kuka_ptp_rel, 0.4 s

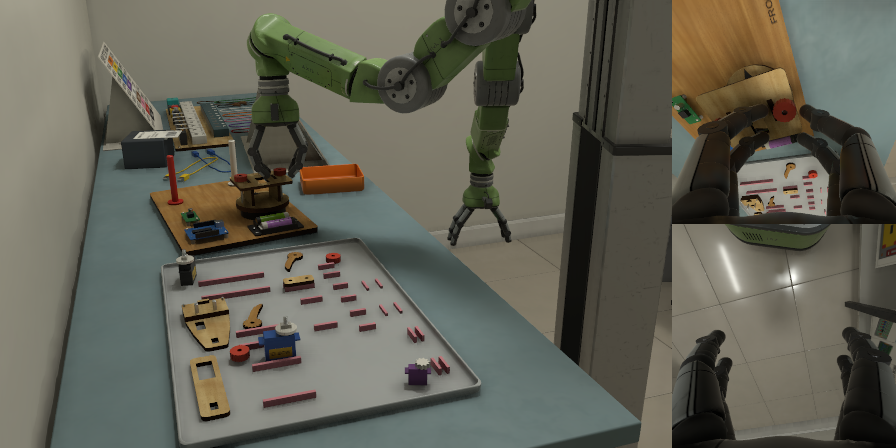R joints 92 -14 25 45 162 66 62, 71 -459 601, 0 0 -100, 99 13 0, 126, tips 18 -74 147, 18 74 147, -18 74 147, -18 -74 147. L joints -29 32 2 74 117 146 156, 530 -26 925, -2 10 -99, -99 -13 0, 34, tips 19 25 147, 18 -25 147, -18 -25 147, -18 24 146. Torso joints 788. Base. Camera 314 1284 1314, 8 -93 -36, -100 -7 -3

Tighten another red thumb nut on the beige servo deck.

L: PTP_REL {A1 0.08, A2 0.24, A3 -0.19, A4 -0.24, A5 0.10, A6 0.12, A7 2.68}
L: GRIP(34.2)
